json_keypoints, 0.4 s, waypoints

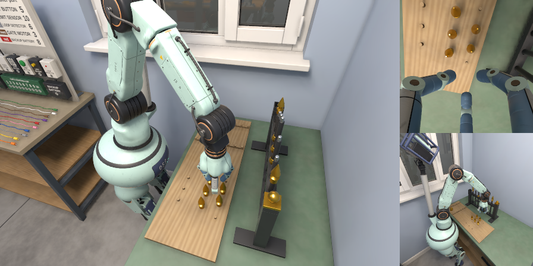R 375 -151 199, -1 4 -100, 96 -29 -2, 36, tips 0 -26 146, 22 13 146, -22 13 146. Base. Camera 488 -555 787, -27 70 -67, 95 32 -5
{"arm": {"points": [376.3, -156.0, 318.7, 347.9, -143.1, 199.5, 401.5, -159.3, 198.1], "thumb": [0.0, -26.2, 146.4], "index": [22.4, 12.7, 146.4], "middle": [-22.4, 13.1, 146.5]}, "base": [0.0, 0.0, 0.000]}

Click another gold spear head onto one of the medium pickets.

{"arm": {"points": [319.3, -152.0, 216.4, 292.5, -142.7, 96.5, 346.0, -159.9, 96.4], "thumb": [0.0, -26.6, 146.3], "index": [22.5, 12.8, 146.2], "middle": [-22.9, 13.5, 146.5]}, "base": [-0.1, -0.2, 0.000]}
